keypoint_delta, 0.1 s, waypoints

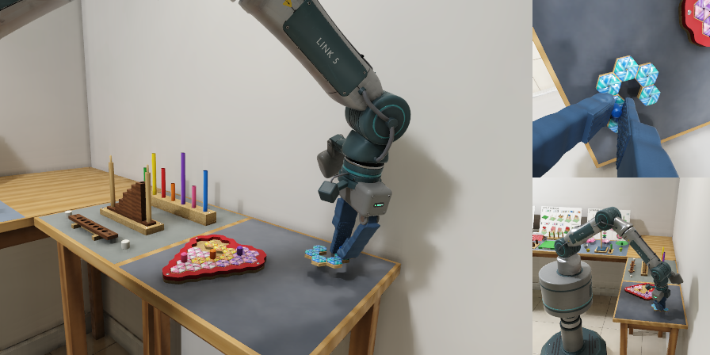R 148 250 578, -8 97 21, -34 -23 91, 11. Camera 307, 1 21 98, 100 -5 0

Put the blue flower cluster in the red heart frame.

R404493523513498509540503493
